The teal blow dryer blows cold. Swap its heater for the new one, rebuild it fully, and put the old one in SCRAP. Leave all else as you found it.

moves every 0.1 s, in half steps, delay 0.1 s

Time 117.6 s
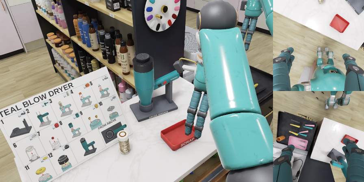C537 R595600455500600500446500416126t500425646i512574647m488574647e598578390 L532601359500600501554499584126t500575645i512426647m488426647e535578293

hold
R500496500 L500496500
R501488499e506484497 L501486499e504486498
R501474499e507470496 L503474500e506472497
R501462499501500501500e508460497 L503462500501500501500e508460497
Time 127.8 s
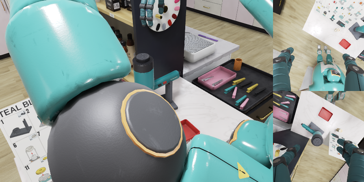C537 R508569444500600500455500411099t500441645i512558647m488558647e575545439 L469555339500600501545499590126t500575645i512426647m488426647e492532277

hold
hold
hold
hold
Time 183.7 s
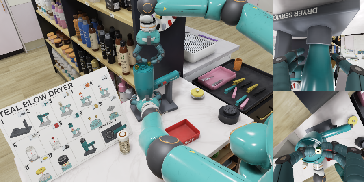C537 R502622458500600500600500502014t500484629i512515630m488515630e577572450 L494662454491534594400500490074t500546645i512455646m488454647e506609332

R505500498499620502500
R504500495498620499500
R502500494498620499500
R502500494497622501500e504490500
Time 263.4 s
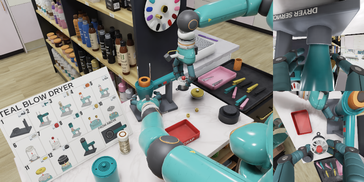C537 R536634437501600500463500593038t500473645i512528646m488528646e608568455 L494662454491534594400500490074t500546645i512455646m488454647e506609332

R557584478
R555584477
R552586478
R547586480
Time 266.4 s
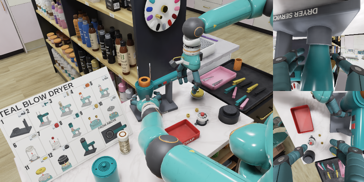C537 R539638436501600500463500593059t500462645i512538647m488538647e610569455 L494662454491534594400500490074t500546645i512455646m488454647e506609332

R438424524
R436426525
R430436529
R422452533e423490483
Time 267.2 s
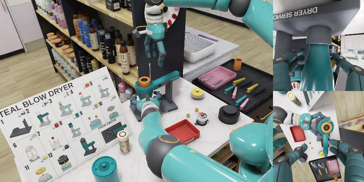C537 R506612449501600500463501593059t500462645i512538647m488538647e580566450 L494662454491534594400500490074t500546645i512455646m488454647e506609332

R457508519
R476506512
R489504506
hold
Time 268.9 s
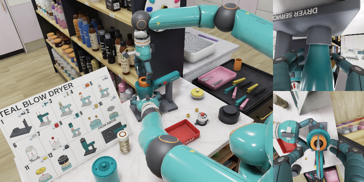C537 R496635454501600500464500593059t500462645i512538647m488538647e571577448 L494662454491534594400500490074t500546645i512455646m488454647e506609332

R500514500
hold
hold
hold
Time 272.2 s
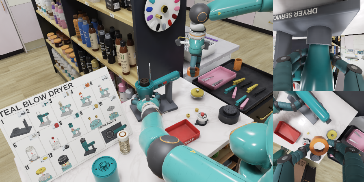C537 R548633455500600500535500594040t500472645i512530646m488528646e623566453 L494662454491534593400500490051t500534645i512468646m488464647e507609332

R562584502500536500500
R560584501498534499500
R558584500498534499500
R553586502499534502500
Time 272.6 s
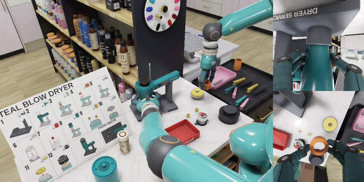C537 R563653456500600500561500579040t500472645i512530646m488528646e632566451 L494662454491534593400500490051t500534645i512468646m488464647e507609332

R547586502501534503500
R532578502500530500500
R517568501500524500500
R506552500
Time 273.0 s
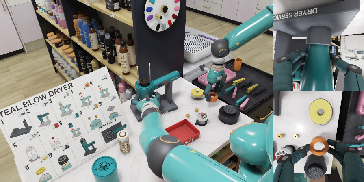C537 R572671456500600500578500563040t500472645i512530646m488528646e633568451 L494662454491534593401500490051t500534645i512468646m488464647e507609332

R500534500500504500500
R500520500
R500510500
R500504500
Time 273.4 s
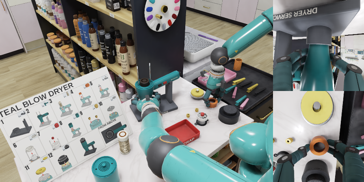C537 R572678456500600500580500560040t500472645i512530646m488528646e631572452 L494662454491534593400500490051t500534645i512468646m488464647e507609332

hold
hold
R500496500
hold
hold
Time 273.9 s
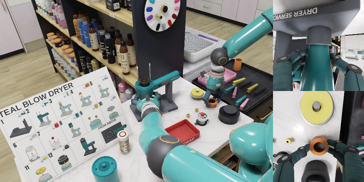C537 R572678456500600500580500560040t500472645i512530646m488528646e631572453 L494662454491534593400500490051t500534645i512468646m488464647e507609332

hold
R500502500t500522493i500480495m500482495
R500506500t500509498i500492499m500492499
Rt500499500i500501500m500501500
Rt500498500i500502500m500502500
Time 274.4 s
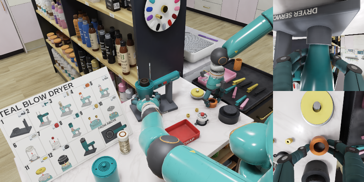C537 R572678456500600500580500560041t500471645i512530647m488529646e631572453 L494662454491534593401500490051t500534645i512468646m488464647e507609332

Rt500498500i500503500m500503500
R501498498t500497500i500504500m500504500
R501488498t500494500i500505500m500505500
R500472500500498500500t500495500i500503500
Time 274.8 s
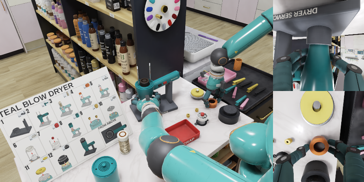C537 R572679456500600500580500560047t500468645i512533647m488532646e631572453 L494662454491534593401500490051t500534645i512468646m488464647e507609332

R496448500500490500500
R489426500500480500500
R472414499500470500500
R456414497500466500500
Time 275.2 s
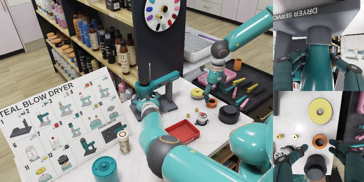C537 R571670456500600500577500564055t500463645i512536647m488535646e634568451 L494662454491534593400500490051t500534645i512468646m488464647e507609332

R445414497500464500500
R441416497501464498500
R440418499501464498500
R438420498500464500500
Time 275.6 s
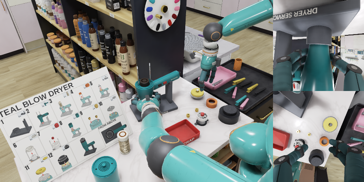C537 R560649456500600500556500583055t500463645i512536647m488536646e631566451 L494662454491534593401500490051t500534645i512468646m488464647e507609332

R434422499500464500500
R430426497500464500500
R424432497500464500500e430502512
R419438497500464500500e421500509
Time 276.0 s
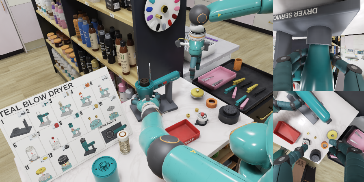C537 R546632455500600500531500595055t500463645i512536647m488536646e621568454 L494662454491534593401500490051t500534645i512468646m488464647e507609332

R416442498502464501500e416500504
R415444497502464501500
R413450497500464500500
R410456498500464500500
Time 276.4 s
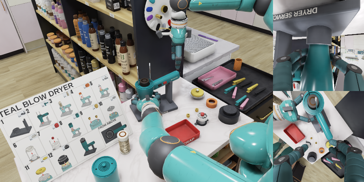C537 R528619455500600500504500600055t500463645i512536647m488536646e603568455 L494662454491534593400500490051t500534645i512468646m488464647e507609332

R408474499502464501500
R408492499502466501500
R419506497502472501500
R434510499502476501500
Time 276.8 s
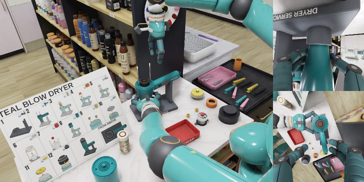C537 R510613454500600500480500598055t500463645i512536647m488536646e582569451 L494662454491534593401500490051t500534645i512468646m488464647e507609332

R455510499502484501500
R472506499502490501500
R487502501
hold
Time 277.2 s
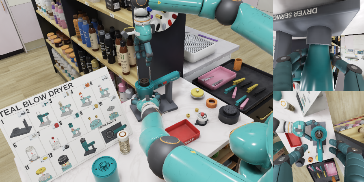C537 R497615454500600500464500593055t500463645i512536647m488536646e571570447 L494662454491534593400500490051t500534645i512468646m488464647e507609332

hold
hold
hold
R500512500t500505500i500495500m500495500
R500524500
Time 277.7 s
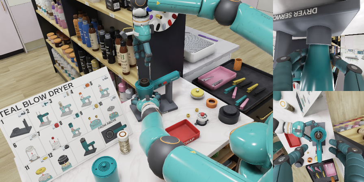C537 R496615454500600501464499593055t500463645i512536647m488536646e570570446 L494662454491534593401500490051t500534645i512468646m488464647e507609332

R500536500i500495500m500495500
R500546500t500503500m500498500
R500562500t500511498i500491499m500492499
R500574500t500505499i500496499m500496499
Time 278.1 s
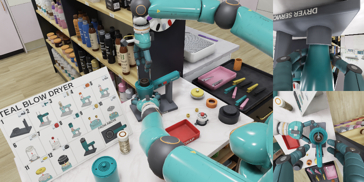C537 R496624454500600501464499593044t500469645i512530647m488531646e571574447 L494662454491534593401500490051t500534645i512468646m488464647e507609332

R500572500t500499501i500501500m500500501
R500562500i500503501m500503501
R501546498
R501530498i500501500
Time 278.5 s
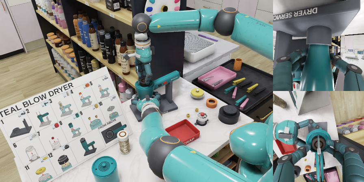C537 R496639454500600500464500593041t500471646i512529647m488529647e571580449 L494662454491534593400500490051t500534645i512468646m488464647e507609332

R500514500t500499500
hold
hold
R499506502500500500500t500504500i500496500m500495500 Lt500467488i500524494m500528493
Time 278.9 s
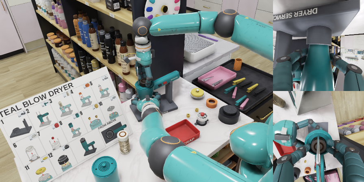C537 R496641454500600500464500593042t500470645i512529647m488529647e572582449 L494662454490534593401500490051t500534645i512468646m488464647e507610332

Rt500510500i500490500 Lt500458481i500532490m500536488
Rt500505500i500495500m500494500 Lt500456479i500533489m500537487
R502506501t500499500i500501500m500494500 Lm500538487
R502502501t500516494i500488496m500487496
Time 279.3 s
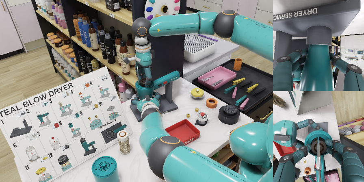C537 R496641454500600500464500593035t500473646i512525647m488526647e571582449 L494662454491534593401500490051t500534645i512468646m488464647e507610332

Rt500532486i500475491m500476491 Li500534489
R500498500t500538481i500471488m500472488
R500494500t500531486i500476491m500477491
R500488500i500477492
